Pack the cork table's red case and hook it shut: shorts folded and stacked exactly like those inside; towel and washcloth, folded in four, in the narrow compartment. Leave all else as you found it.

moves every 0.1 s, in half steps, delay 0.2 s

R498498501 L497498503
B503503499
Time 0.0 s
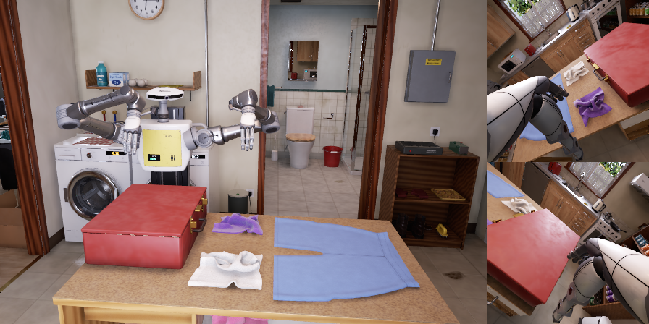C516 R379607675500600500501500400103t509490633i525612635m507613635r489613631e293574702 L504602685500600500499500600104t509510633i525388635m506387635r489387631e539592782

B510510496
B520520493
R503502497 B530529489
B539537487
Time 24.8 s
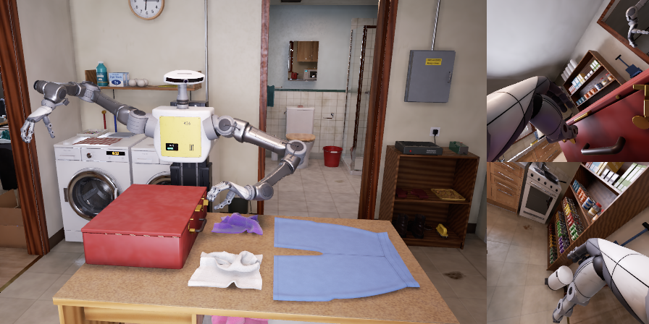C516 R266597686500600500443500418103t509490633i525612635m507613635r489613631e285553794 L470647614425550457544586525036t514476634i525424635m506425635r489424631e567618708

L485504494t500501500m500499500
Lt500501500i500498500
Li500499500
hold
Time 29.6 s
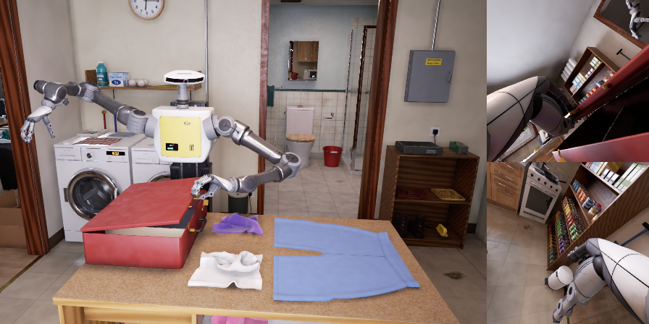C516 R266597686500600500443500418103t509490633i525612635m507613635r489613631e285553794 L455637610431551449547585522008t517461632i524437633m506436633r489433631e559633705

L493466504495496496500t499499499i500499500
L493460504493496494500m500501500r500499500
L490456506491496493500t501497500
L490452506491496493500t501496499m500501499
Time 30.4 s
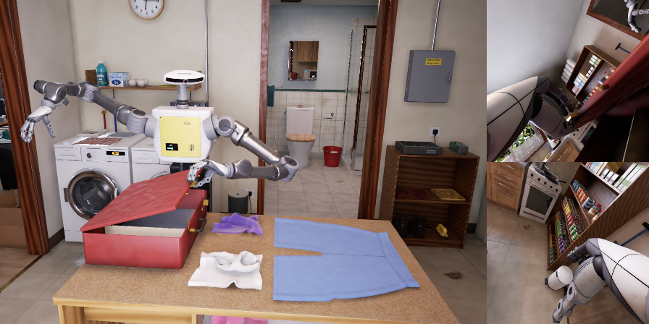C516 R266597686500600500443500418103t509490633i525612635m507613635r489613631e285553794 L451621611438551441552584517021t515471635i524434635m506433635r489433631e555638703

L482454505490496493500t502491499
L481456507491496493500t502490498
L481456507490498493500t502490498e480504474
L479456507490498493500t502490498e479502471
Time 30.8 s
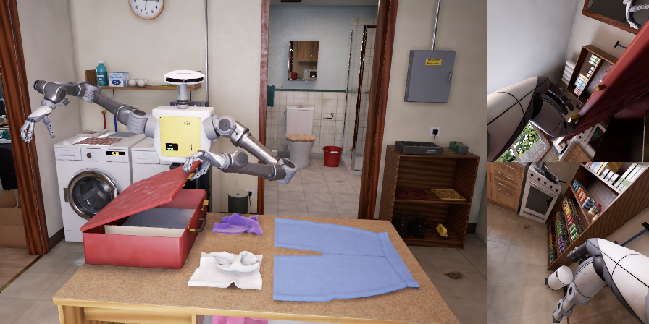C516 R266597686500600500443500418103t509490633i525612635m507613635r489613631e285553794 L448612611442550435556582513023t515472635i525432635m506432635r489431631e552639699

L479458507490498493500t502490498e483498470
L488472507e489496480
Lt502491498e496498493
L501496502
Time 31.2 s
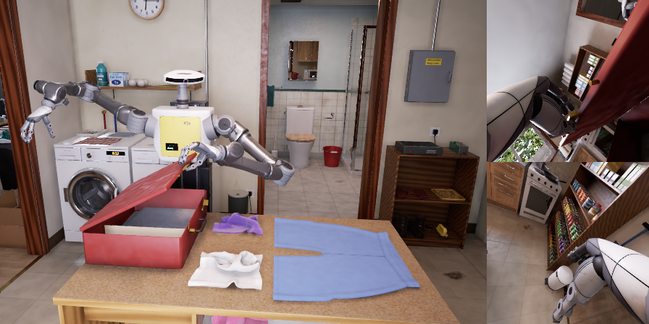C516 R266597686500600500443500418103t509490633i525612635m507613635r489613631e285553794 L444604612446548431560580508019t515468635i525432635m506432635r489431631e549639694

hold
L499492504498500499500r500501500
L481474507491498495500
L464450511486498490500t502492498i500501500m500501500
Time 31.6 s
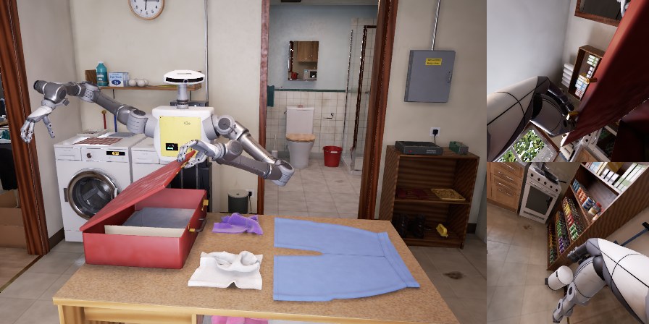C516 R266597686500600500443500418103t509490633i525612635m507613635r489613631e285553794 L443604612446548431560580508018t516466635i525432635m506432635r489431631e549639694

L453438512483498487500
L451436513481500486500r500501500
L449438513480500488500t502492498
L447440512483502487500
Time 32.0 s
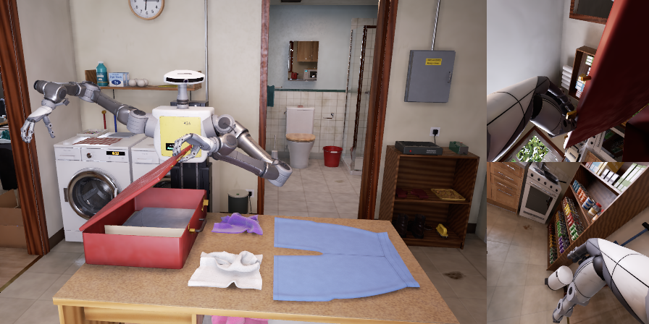C516 R266597686500600500443500418103t509490633i525612635m507613635r489613631e285553794 L436595613450545426565576502016t516466634i525433635m506433635r489432631e543636684

L445442512488502482500
L441444511494500478500
L439446510496500476500
L437448512496502476500
